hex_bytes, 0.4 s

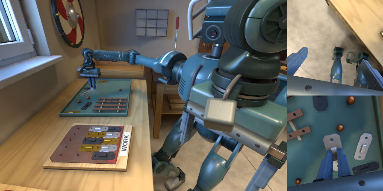R -323 375 842, 0 100 0, -100 0 8, 11. L 125 205 168, 0 100 0, -58 0 82, 110. Base. Camera 455, 1 46 89, 100 -2 0

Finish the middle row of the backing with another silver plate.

C3D6777588017FEB6EFFF800800800800800800000800800800
